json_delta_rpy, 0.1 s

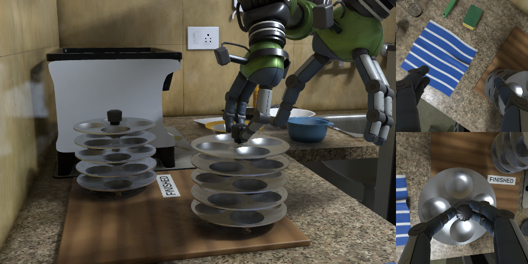R 485 189 1031, 24 -18 -95, 5 -98 20, 21, tips 0 -18 144, 12 19 145, -12 20 146. L 453 392 1078, 31 15 -94, 42 -91 -1, 120, tips 0 69 145, 12 -68 147, -12 -68 147. Camera 769 871 1188, -28 -93 -22, -96 29 0

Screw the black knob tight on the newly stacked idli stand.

{"right": {"position": {"x": 0.4, "y": 0.2, "z": 0.0}, "rotation": {"roll": 0.1, "pitch": 0.0, "yaw": -6.6}, "grip": 0.05}, "left": {"position": {"x": -0.1, "y": 0.0, "z": 0.0}}}
